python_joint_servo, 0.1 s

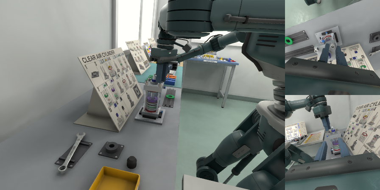R joints 39 70 -65 85 -6 70 -116, 424 -256 967, 12 99 -1, 99 -12 0, 34. L joints 88 9 -91 92 -93 89 -129, 419 -35 965, 1 0 -100, 53 85 1, 21. Torso joints 415. Base. Camera 376 608 1143, 16 -92 -37, -98 -20 7
right.servo_j([0.681, 1.222, -1.143, 1.492, -0.098, 1.223, -2.033])
right.gripper.move(0.034)
left.servo_j([1.536, 0.160, -1.582, 1.604, -1.619, 1.558, -2.259])
left.gripper.move(0.021)
torso.move(0.415)
base.move(0.000, 0.000, 0.000)

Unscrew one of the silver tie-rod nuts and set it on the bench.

left.servo_j([1.513, 0.163, -1.598, 1.600, -1.641, 1.533, -2.265])
